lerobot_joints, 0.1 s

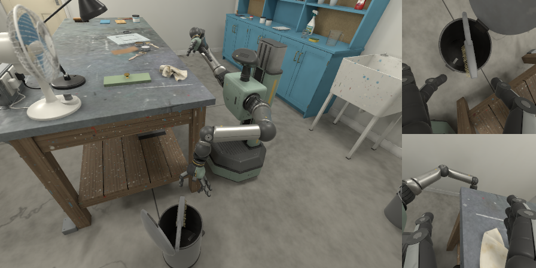R joints 155 64 -99 117 -22 44 -160, 371 -56 1029, 20 93 -31, 92 -7 38, 126, tips 0 -75 145, 23 74 147, 0 74 147, -23 74 147. L joints 117 60 -115 81 -77 -1 -104, 628 508 562, 31 15 -94, 81 -57 17, 79, tips 0 49 145, 23 -100 131, 0 -47 146, -23 -103 129. Torso joints 252. Camera 831 1059 1402, -31 -71 -64, -93 37 4
{"right_j1.pos": 155.2, "right_j2.pos": 63.9, "right_j3.pos": -99.4, "right_j4.pos": 117.2, "right_j5.pos": -21.8, "right_j6.pos": 43.7, "right_j7.pos": -160.0, "right_grip.pos": 100, "right_thumb_x.pos": 0.0, "right_thumb_y.pos": -75.3, "right_thumb_z.pos": 145.1, "right_index_x.pos": 23.0, "right_index_y.pos": 73.6, "right_index_z.pos": 146.7, "right_middle_x.pos": 0.0, "right_middle_y.pos": 73.6, "right_middle_z.pos": 146.7, "right_ring_x.pos": -23.0, "right_ring_y.pos": 73.6, "right_ring_z.pos": 146.7, "left_j1.pos": 116.5, "left_j2.pos": 59.6, "left_j3.pos": -114.6, "left_j4.pos": 80.5, "left_j5.pos": -76.6, "left_j6.pos": -1.2, "left_j7.pos": -104.1, "left_grip.pos": 63, "left_thumb_x.pos": 0.0, "left_thumb_y.pos": 49.4, "left_thumb_z.pos": 144.6, "left_index_x.pos": 23.0, "left_index_y.pos": -100.3, "left_index_z.pos": 131.3, "left_middle_x.pos": 0.0, "left_middle_y.pos": -47.4, "left_middle_z.pos": 146.4, "left_ring_x.pos": -23.0, "left_ring_y.pos": -102.5, "left_ring_z.pos": 129.2, "t1.pos": 252.3}

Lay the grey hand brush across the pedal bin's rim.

{"done": true}
